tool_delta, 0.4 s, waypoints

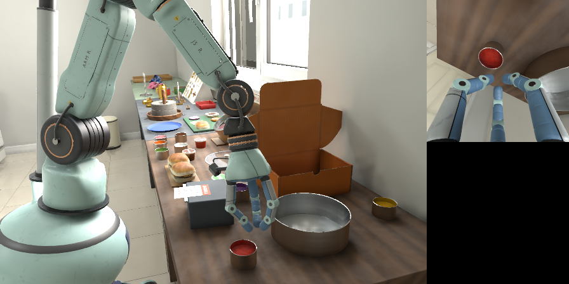R 68 357 572, 11 94 -31, 94 -1 33, 17, tips 0 -17 147, 14 8 146, -14 8 146. Base. Camera 444, -2 30 95, 100 5 0

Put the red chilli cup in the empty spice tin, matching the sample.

R520500544500500500501t500500500i500500500m500500500
